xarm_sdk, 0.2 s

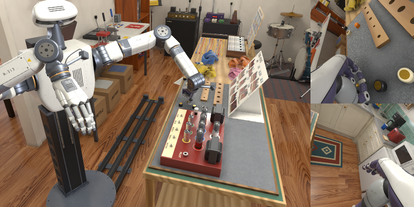R 524 -166 336, 0 0 -100, 100 0 0, 96, tips 15 -12 123, 21 106 124, 4 106 125, -13 107 122, -28 104 102. L 383 584 32, -12 -11 -99, 67 -75 0, 1, tips 18 -34 106, 18 -57 108, 7 -45 64, -10 -43 57, -22 -41 52. Base. Camera 1146 -461 788, -61 61 -51, 70 71 2
right.set_servo_cartesian([524.1, -166.5, 335.8, -180.0, 0.0, 90.0])
right.set_gripper_position(850)
right.move_thumb(14.9, -12.0, 123.1)
right.move_index(21.1, 105.6, 124.2)
right.move_middle(4.0, 106.3, 125.3)
right.move_ring(-12.5, 106.7, 121.6)
right.move_little(-28.1, 104.4, 102.2)
left.set_servo_cartesian([383.2, 583.8, 31.8, 180.0, 9.1, 41.8])
left.set_gripper_position(13)
left.move_thumb(18.0, -34.3, 105.9)
left.move_index(18.5, -57.1, 107.5)
left.move_middle(6.5, -44.5, 63.9)
left.move_ring(-9.6, -42.7, 57.1)
left.move_little(-21.8, -41.5, 51.8)
base.move(0.0, 0.0, 0.0)

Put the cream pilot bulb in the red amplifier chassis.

right.set_servo_cartesian([523.6, -166.5, 336.0, -180.0, 0.0, 90.0])
left.set_servo_cartesian([374.8, 595.5, 44.7, 180.0, 9.1, 35.1])
left.set_gripper_position(3)
left.move_thumb(17.6, -38.1, 104.0)
left.move_index(19.4, -53.9, 106.6)
left.move_middle(6.5, -44.6, 63.9)
left.move_ring(-9.7, -42.9, 57.0)
left.move_little(-21.2, -40.7, 52.4)
base.move(-0.1, 0.2, 0.0)
